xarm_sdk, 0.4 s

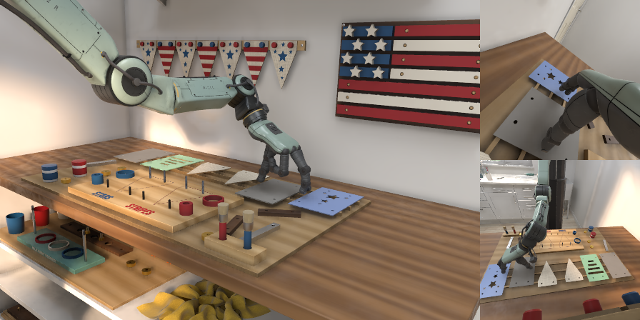R 755 85 52, 5 -1 -100, 40 -92 3, 115, tips 19 -13 147, 30 125 149, 8 126 150, -14 48 80. Base. Camera 159 -825 380, 45 86 -24, 89 -45 2
arm.set_servo_cartesian([755.4, 85.1, 51.8, 178.3, -2.3, 23.8])
arm.set_gripper_position(850)
arm.move_thumb(19.1, -12.8, 147.4)
arm.move_index(30.5, 125.0, 149.2)
arm.move_middle(8.3, 125.7, 149.9)
arm.move_ring(-13.6, 48.2, 80.0)
base.move(0.0, 0.0, 0.0)

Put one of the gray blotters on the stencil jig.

arm.set_servo_cartesian([746.7, 108.5, 47.2, 182.4, 3.7, 23.8])
arm.move_thumb(18.8, -13.5, 147.5)
arm.move_ring(-13.6, 48.2, 79.9)
base.move(-0.2, 0.0, 0.0)
